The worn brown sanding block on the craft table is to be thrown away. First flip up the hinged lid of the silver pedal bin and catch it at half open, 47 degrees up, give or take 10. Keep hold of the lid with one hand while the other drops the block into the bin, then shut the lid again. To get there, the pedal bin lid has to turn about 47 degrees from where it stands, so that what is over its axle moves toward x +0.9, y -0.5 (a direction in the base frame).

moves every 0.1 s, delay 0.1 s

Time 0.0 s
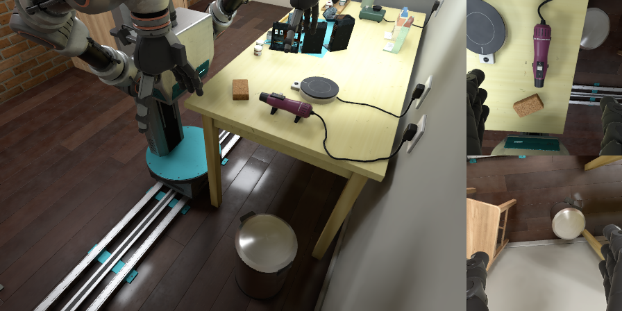C546 R466581366500600500550500587126t500425645i523574647m500574647r477574647e398554404 L545585454500600500450500413126t500576645i523426647m500426647r477426647e519563524

hold
Ri500503499r500503499
Ri500511495r500511495
Ri500517491r500517491
Ri500521487r500521487
Ri500516489r500516489
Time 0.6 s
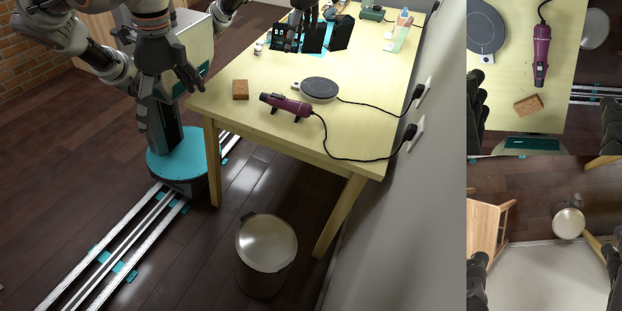C546 R466581366500600500550500587126t500425645i523586641m500574647r477586641e398554404 L545585454500600500450500413126t500576645i523426647m500426647r477426647e519563524

Ri500511492r500511492
Ri500507495r500507495
hold
Ri500502498r500502498
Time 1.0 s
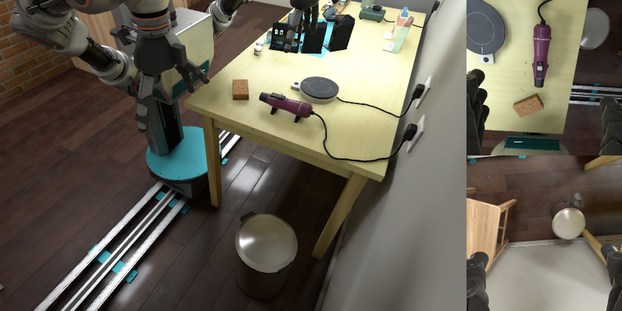C546 R466581366500600500550500587126t500424645i523601630m500574647r477601630e398554404 L545585454500600500450500413126t500576645i523426647m500426647r477426647e519563524

B500498502
Ri500501499r500501499 B500493506
Ri500502498r500502498 B500487512
B500480518
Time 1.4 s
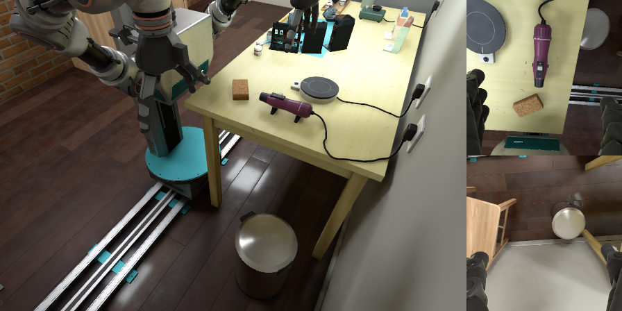C546 R467581365500600500549500587126t500424645i523599632m500574647r477599632e399554403 L545585454500600500451500413126t500576645i523426647m500426647r477426647e518563524

Ri500504496r500504496 B500472524
Ri500504496r500504496 B499466529
B497460534
B496454539
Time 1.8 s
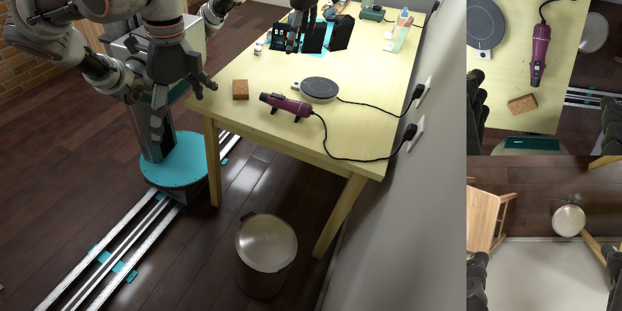C546 R474581358500600500542500591126t500424645i523599632m500574647r477599632e402554391 L544585452500600500458500409126t500576645i523426647m500426647r477426647e513563521

B495449544
B493445547
B490441550
B487438553
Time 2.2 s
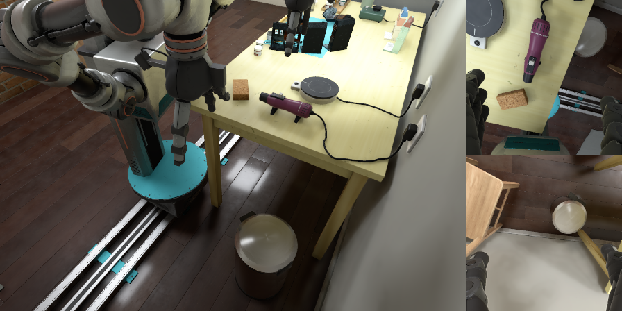C546 R483581346500600500529500596126t500424645i523599632m500574647r477599632e408554370 L541585450500600500471500404126t500576645i523426647m500426647r477426647e500563514

B484435555
B480434556
B477434557
B474435557
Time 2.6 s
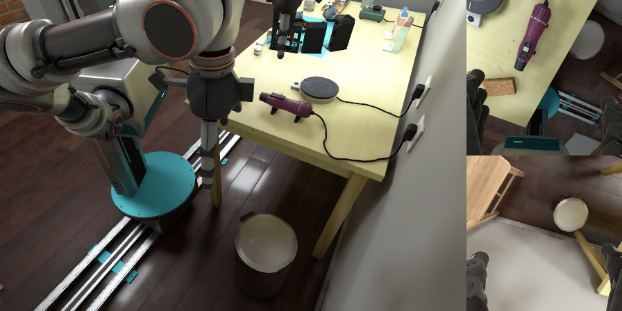C546 R493581336500600500512500599126t500424645i523599632m500574647r477599632e415554347 L531585447500600500488500401126t500576645i523426647m500426647r477426647e482563503

B471437557
B470440556
B469443554
B467447551
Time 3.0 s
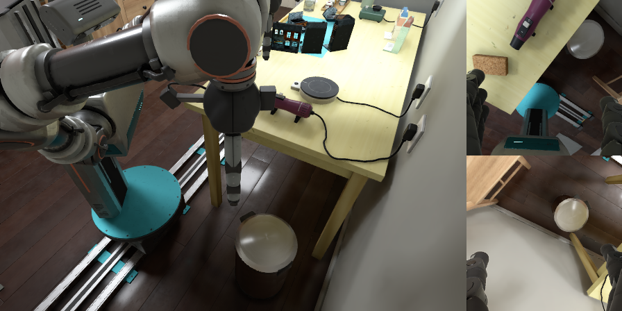C546 R499581329500600500494500600126t500424645i523599632m500574647r477599632e421554326 L518585445500600500506500400126t500576645i523426647m500426647r477426647e459563492

B467453548
B469458545
B471462541
B472468537
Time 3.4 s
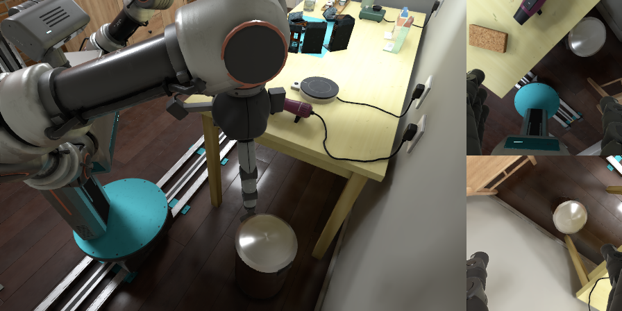C546 R502581326500600500480500598126t500424645i523599632m500574647r477599632e426554311 L503585444500600500520500402126t500576645i523426647m500426647r477426647e439563481

B475474531
B480478526
B484483521
B488489515
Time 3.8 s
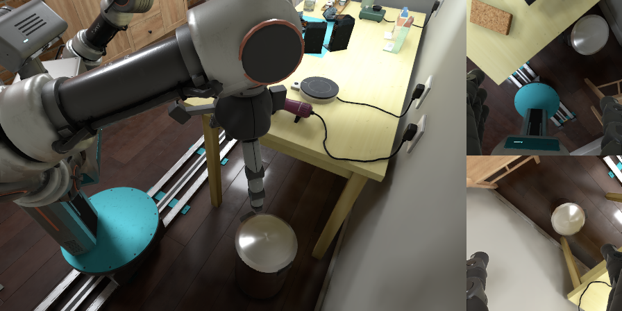C546 R502581326500600500471500596126t500424645i523599632m500574647r477599632e429554303 L493584444500600500529500404126t500576645i523426647m500426647r477426647e424563474

B492494509
hold
hold
hold
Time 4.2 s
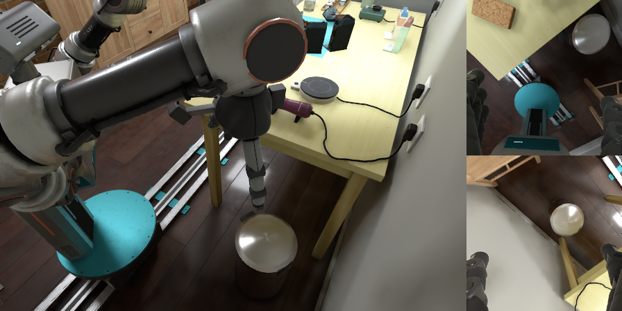C546 R502581327500600500469500595126t500424645i523599632m500574647r477599632e429554301 L490584444500600500531500405126t500576645i523426647m500426647r477426647e420563471

hold
hold
R505507504503500500500t500503500i500503497m500497500r500503497 L499501502499499500500t500497500i500503500m500503500r500503500
R511517508507499500500t500509500m500491500 L499503504498497501500t500491500i500509500m500509500r500509500
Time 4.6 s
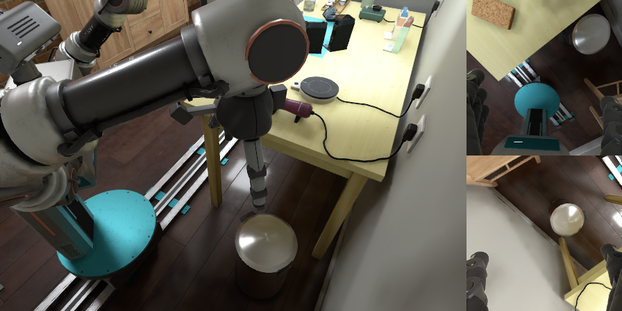C546 R503581327500600501469500595126t500425645i523599632m500574647r477599632e429554301 L490585444500600500532500405126t500576645i523426647m500426647r477426647e420563471

R517528513511498500500t500512500m500488500 L499504506498496502500t500488500i500512500m500512500r500512500
R521536516514499499500t500511500m500489500 L498504507497495502500i500507500m500507500r500507500e501501514
R520541518517500499500t500509499m500490499 L498505509496493502500t500494502i500502501m500502501r500502501e501502519
R518543519518501499500t500507499m500489499 L498507512496492503500t500503500i500501500m500501500r500501500e500503520
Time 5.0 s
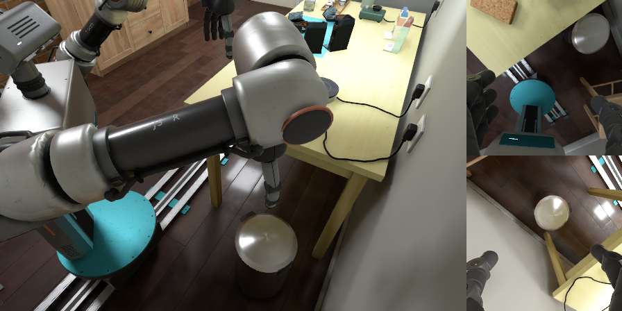C546 R511595333500598518467483593105t500437646i523599633m500560647r477599633e434560297 L489586447498600495538497408109t500564645i523437647m500437647r477437647e419562476

R515544518518502499500t500506500m500489500 L497508513496491503500t500500499i500503499m500503499r500503499e499501521
R512544517519503499500t500506500m500488500 L498509513496491503500t500498498i500503499m500503499r500503499
R507543516519504499500t500507500m500487500 L498509513496491503500t500496499
R504542515518505499500t500508500m500488500 L498510513497491503500t500489502i500505501m500505501r500505501
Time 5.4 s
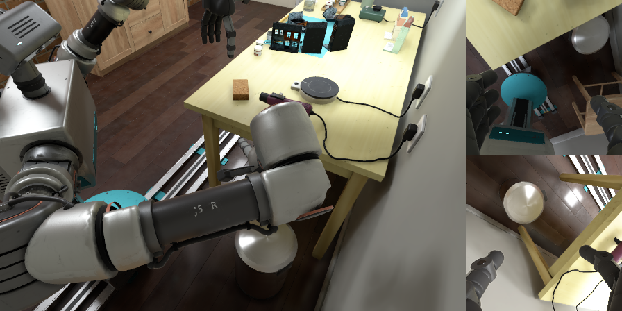C546 R517614342502590544470459586085t500444645i523599633m500546647r477599633e439574286 L488590452494599489551493414106t500563645i523440647m500440647r477440647e419563485

R501542515518507499500t500509500m500488500 L499510513497490503500t500499500i500500501m500500501r500500501e500506519
R498542514518508499500t500509500m500488500 L499510513497490503500i500499500m500499500r500499500e501507519
R496541514517508500500t500509500m500488500 L500511514498491503500
R493540513517508500500t500509500m500495500 L500511514499491503500
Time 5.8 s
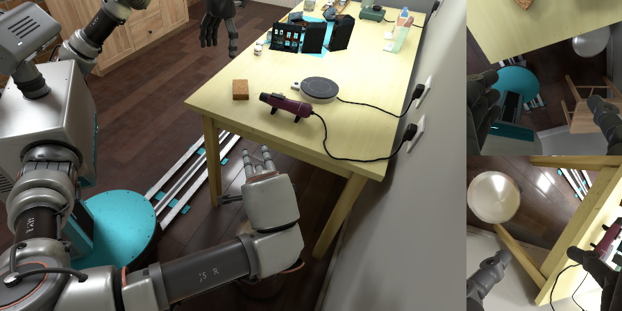C546 R517632349508575565478438575061t500453645i523599633m500532647r477599633e438591275 L488595458492598483563492423102t500561645i523441647m500441647r477441647e418565493

R491540513516509500500t500509500m500495500 L501512514499490503500
R489540513516510500500t500511500 L502512513499490503500
R487540513515511500500t500512500 L502513513500490503500
R486539513515511500500t500512500 L502513514500490502500
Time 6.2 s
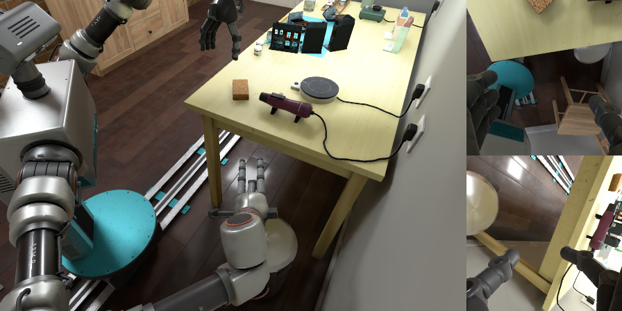C546 R513650355519558579488421560045t500463645i523599633m500526647r477599633e432613265 L488600464490598480575494434104t500562645i523440647m500440647r477440647e417566499

R485539514514511501500t500507498i500503497m500488497r500503497e477563492 L503514514500490502500e501508514
R483540514514512501500t500502499i500504496m500499500r500504496e474558496 L504515514501490502500e502509513
R483540514513513501500t500504499m500497499e471553499 L505515514502490502500
R482539514512513501500t500502500i500504496m500505501r500504496e471550503 L504514513502490502500
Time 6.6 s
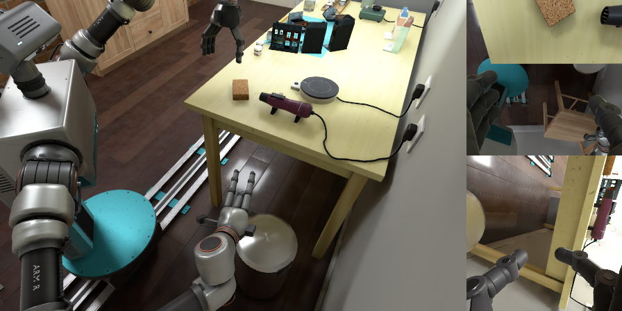C546 R506667362533540585499410543031t500471644i523598633m500521646r477598633e422640261 L490607470490597480584497446104t500562645i523440647m500440647r477440647e418569505

R482540515512513501500m500504501e471548506 L505514513502490501500e501508508
R482541517511514501500e470549511 L506515513503490501500e503510509
R482542518510515502500e469550516 L506516513503490501500e503508507
R482542519510515502500i500506494r500504496e469550521 L507516512503490500500
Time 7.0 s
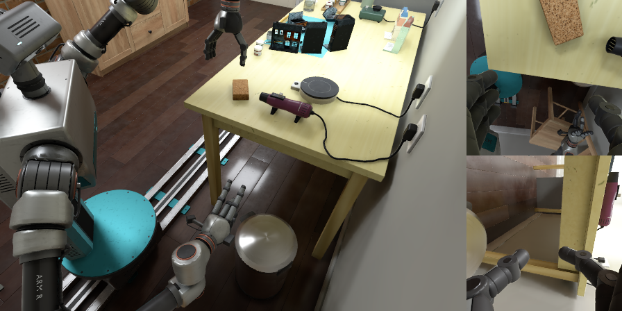C546 R499685369551526582508404526033t500473644i523598633m500525647r477598633e409662264 L492613476491598482592501460104t500562645i523440647m500440647r477440647e419573508

R484543520508515502500e469550526 L507516512504490500500
R485543522507516502500i500504496 L507516512504490500500e503507504
R487544525506517502500i500504496e471548538 L508517511504491499500e504510506
R489545526504517503500r500504496e472545545 L509517512505491499500e504508504
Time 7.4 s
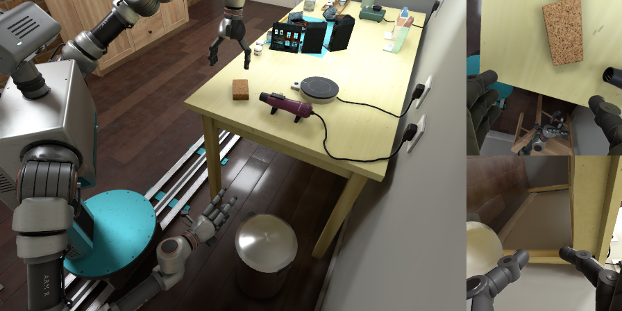C546 R492704378569518570515402510033t500473644i523599633m500525647r477598633e395685276 L495621481493599486597503475104t500562645i523440647m500440647r477440647e419575510

R492545527502517503500i500504496e475542550 L509516511505491499500e503505502
R495545529501516503500e478538555 L508516510505491499500e503507503
R499544531499516503500e484534557 L508515510504492498500e504509504
R502543532497516504500 L508513509504493498500e503507502
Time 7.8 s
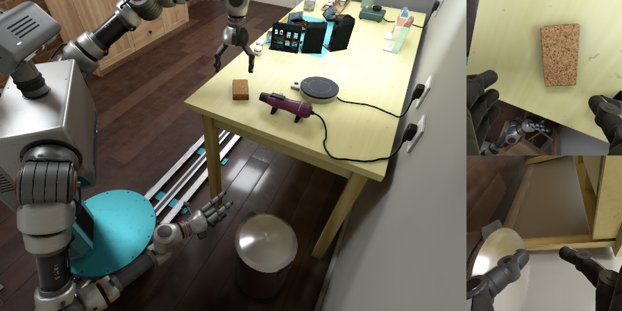C546 R490723390584519551520402502033t500473644i523598633m500525647r477597634e383704299 L499628486496600492599503488104t500562645i523440647m500440647r477440647e421579512

R505541532496514504500i500504496r500504496 L507512508504493499500
R508538530495513503500 L506510506504494498500
R509532527494511503500 L505508505503496498500
R509525522495508503500 L504506504502497499500
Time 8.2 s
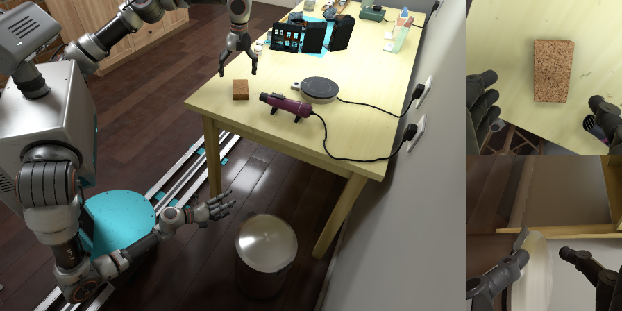C546 R493741404592525530525403503033t500473644i523598633m500525647r477597634e380715325 L502633490499600498600501498104t500562645i523440647m500440647r477440647e422581512

R507518516496506503500i500506494r500504497 L503505502502497499500e503506502
R504512510497504502500 L502504501e502506503
R502506505i500504496 Le501503502
Ri500504496r500504496
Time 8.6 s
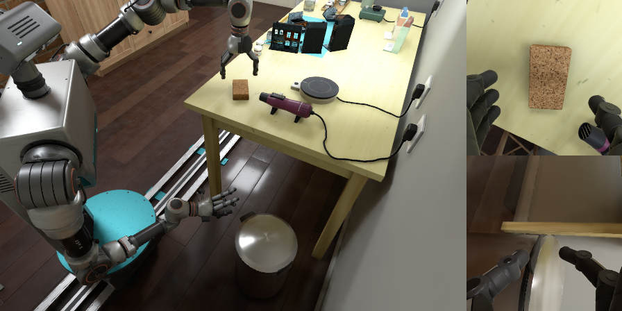C546 R496748410593529521528404507033t500473644i523599632m500525647r477599633e383718339 L504635491500600500600500501104t500562645i523440647m500440647r477440647e423583513

L500500500
Ri500504496r500504497
Rr500502498
Rr500504497
R503503498t500504501m500495500r500502498 L500505499t500495500i500505500m500505500r500505500
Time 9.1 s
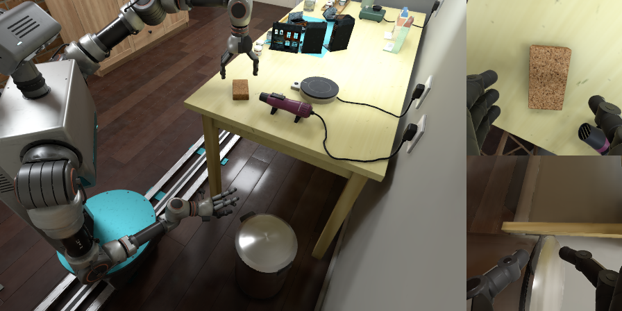C546 R496748410593529521528404507033t500473644i523598633m500525647r477601631e383718340 L504635491500600500600500501104t500562645i523440647m500440647r477440647e423584513

R508508496r500501499 L501515499
R514513494t500504500m500495500 L502525499t500495500i500505500m500505500r500505500
R519515492t500505500m500495500 L501533499i500505500m500505500r500505500
R519514491t500505500m500495500 L501531499i500505500m500505500r500505500
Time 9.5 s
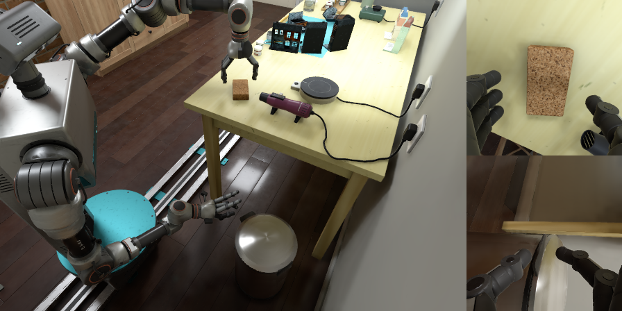C546 R499751408593529521528404507026t500477645i523598633m500520647r477601631e387718339 L504641491500600500600500501096t500558645i523444647m500444647r477444647e424586514

R518510492t500505500m500495500 L500523499t500498500i500505500m500505500r500505500
R515506493t500505500m500495500 L500513500t500497500i500505500m500505500r500505500
R510503495t500505500m500495500 Lt500496500i500505500m500505500r500505500
R506502497t500505500m500495500 Lt500496500i500505500m500505500r500505500
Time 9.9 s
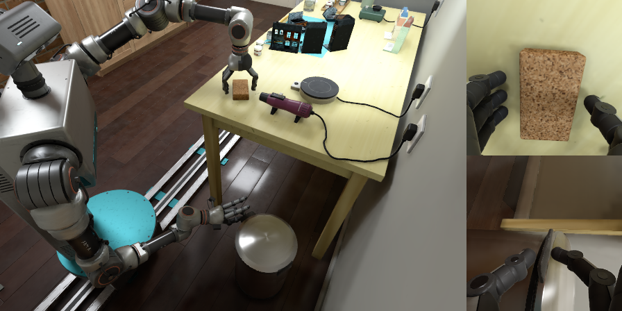C546 R507756405593529521528404507015t500482645i523598633m500515647r477600631e394718337 L504652490500600500600500501088t500556645i523450647m500450647r477450647e425590516

Rt500505500m500495500 Lt500495500i500505500m500505500r500505500
Rt500505500m500495500 Lt500495500i500505500m500505500r500505500
Rt500505500m500499500 Lt500495500i500505500m500505500r500505500
Rt500505500 Lt500495500i500505500m500505500r500505500
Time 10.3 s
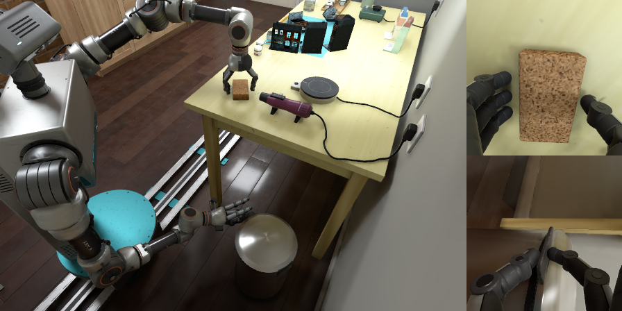C546 R509756404593529521528404507005t500487645i523598633m500510647r477600631e396718337 L504652490500600500600500501078t500551645i523456647m500456647r477456647e425590516

Rt500501499m500496498 Lt500495500i500505500m500505500r500505500
Rt500511494i500503498m500479489r500500499 Lt500496500i500505500m500505500r500505500
Rt500521488i500499500m500465478r500497502 Lt500496500i500505500m500505500r500505500
Rt500526484i500496503m500459471r500495504 Lt500495500i500505500m500505500r500505500
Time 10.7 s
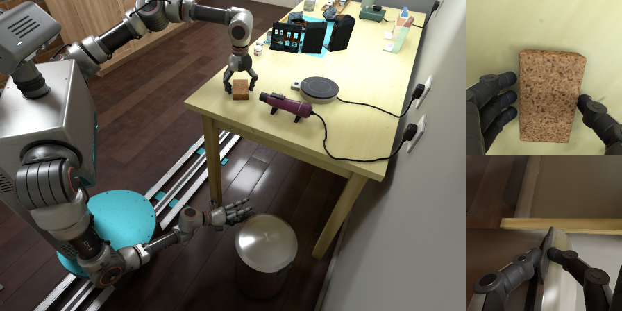C546 R509756404593529521528404507002t500490645i523598633m500509646r477600632e396718337 L504652490500600500600500501067t500546645i523461647m500461647r477461647e425590516

Ri500494505m500461473r500495504 Lt500495500i500505500m500505500r500505500
Rt500526484i500493505r500496503 Lt500495500i500505500m500505500r500505500
Ri500493505r500497502 Lt500501500i500501500m500505500r500505500
Ri500494504 Lt500489499i500505499m500505499r500505499
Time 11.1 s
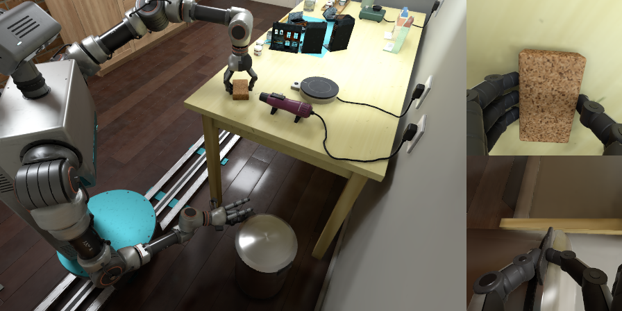C546 R509756404593529521528404506000t500490644i523594637m500507646r477592638e396718337 L504652490500600500600500501059t500543645i523466647m500466647r477466647e425590516

Ri500494504 Lt500476496i500510498m500510498r500510498
R499497500501500501500 L499495499t500466492i500515497m500514497r500514497
R499492500503500502500 L498486497i500515497m500515497
R499485499506500502500 L495478494497500499500t500468491i500517496m500517496r500517496
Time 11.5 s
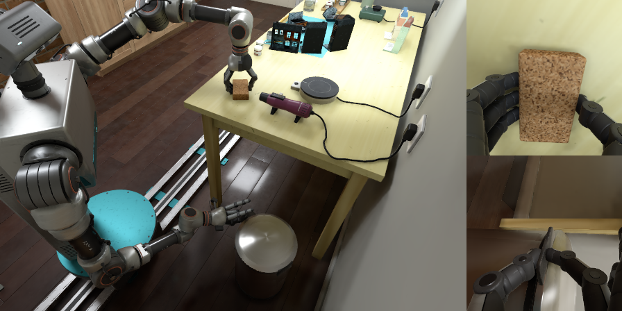C546 R509756404593529521528404506000t500490644i523586642m500507646r477587641e395718337 L504651490500600500600500501056t500541645i523467646m500467647r477467647e425590516

R500478498508500502500 L491474490491502497500
R501472497511501503500 L488474488486503495500
R502468495513501504500m500463474r500502499 L487478486483502495500
R504465493514501504500e499499490 L486481483482502495500
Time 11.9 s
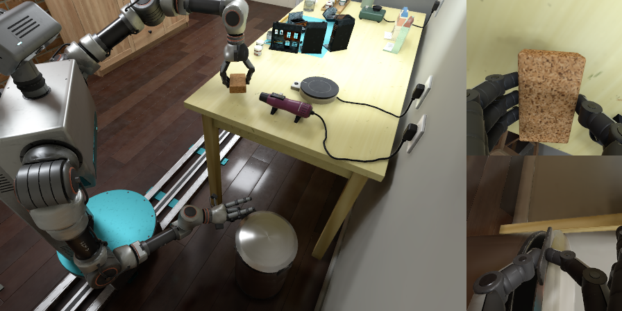C546 R509747403592530525532405494000t500490644i523585642m500507646r477587641e392718337 L501641486504599488600495499056t500541645i523467646m500467647r477467647e420586521

R505464490514502504500e505498484 L484482481482502496500e481503524
R507464488515502504500e508497483 L482482478482502497500
R508465487515502504500e509496483 L480483475481501497500
R509467486514502504500e511496482 L478485473481500498500
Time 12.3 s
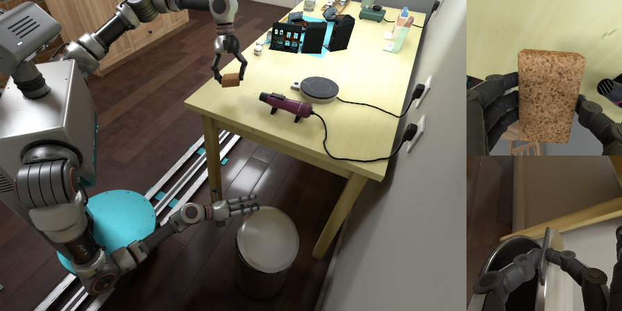C546 R512732399591529530538411473000t500491644i523585642m500507646r477589640e393717330 L494632477510592462599489499056t500541645i523467646m500467647r477467647e412588532

R510468484514503504500e512495482 L476487471481500499500
R511469482514503504500 L475489468481499499500
R511471481513503504500 L474491466481499500500
R510475483512503504500 L472493464481498501500
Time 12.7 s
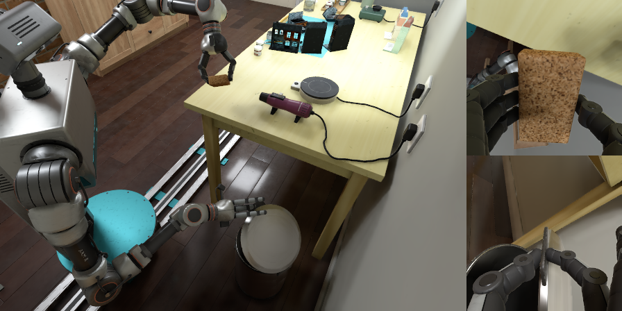C546 R516718392590529533542422453000t500491644i523585642m500507646r477589640e398715323 L484626463513578439599485503056t500541645i523467646m500467647r477467647e405593541

R509480485510502504500 L472496463481497501500
R507485488507502502500 L471500463482496502500
R505489492505502501500 L471504463482495503500
R502493495503501501500 L471509463482494503500e493523511
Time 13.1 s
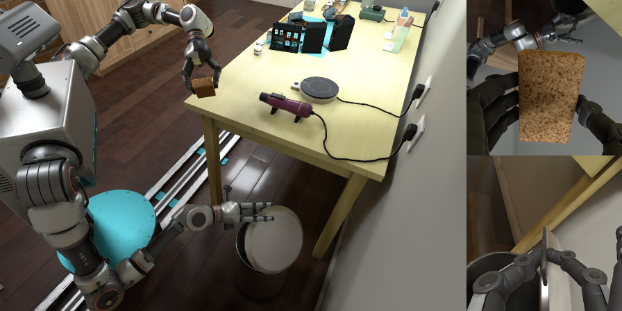C546 R520709386590528534544433440000t500491643i523585642m500507646r477589640e402713318 L471623447516559421599489512056t500541645i523467646m500467647r477467647e400601548

L472513464483493503500e495523509
R499498500 L474518466483492503500e499527506
L476523469484491503500
L479528473485490504500
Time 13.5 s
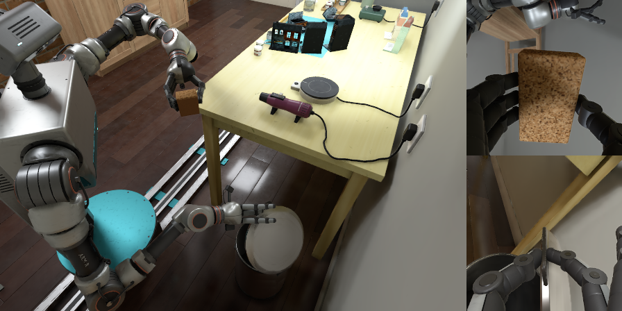C546 R521707384590529534544435438000t500491643i523585642m500507646r477589640e403713317 L460628431523538411597497524056t500541645i523467646m500467647r477467647e398611551

L481532476486489504500
L484536480487488503500
L487540484488487503500
L490545488489487503500
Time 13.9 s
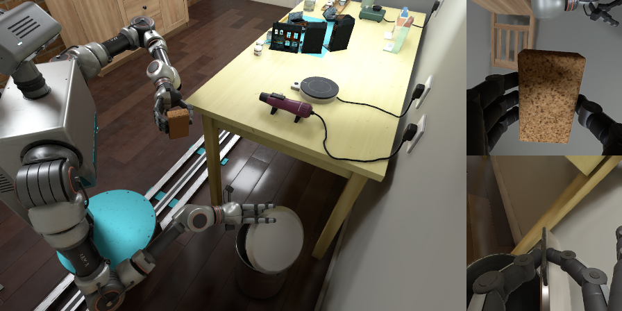C546 R521707384590529534544435438000t500492643i523585642m500507646r477589640e403713317 L452642420537520409591509540056t500541645i523467646m500467647r477467647e401624551

L493549492490486503500
L497551497491486502500e497561488
L501552501492486502500e489561488
L503552504493487502500e483557488
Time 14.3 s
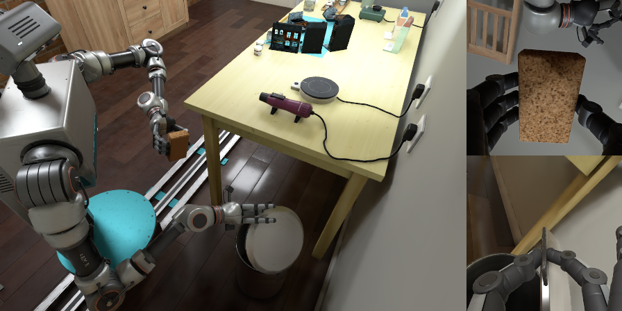C546 R521707384590529534544435438000t500492643i523585642m500507646r477589640e403713317 L450663416555509417581520556056t500541645i523467646m500467647r477467647e403648546

L505550506494487501500e481549488
L506544507496489501500e482538489
L506536507497491501500e486527492
L505528507498493500500e491518493
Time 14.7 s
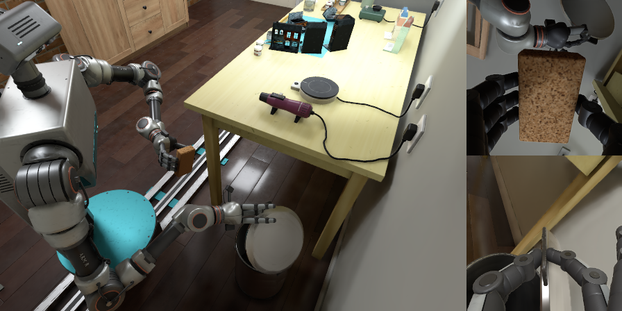C546 R521707384590529534544435438000t500492643i523585642m500507646r477589640e403713317 L452684419570503428568528568056t500541645i523467646m500467647r477467647e395670541

L504520505498495500500
L502511503
L500504501
hold
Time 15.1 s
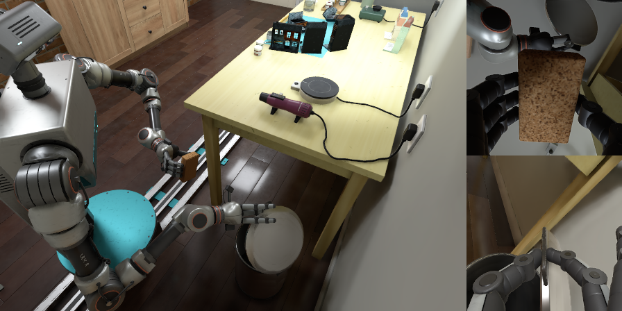C546 R521707384590529534544435438000t500492643i523585642m500508646r477589640e403713317 L454694421575500434563530572056t500541645i523467646m500467647r477467647e392676539

hold
hold
L507505496500498501500
L515512491501497502500
L523520486501497504500
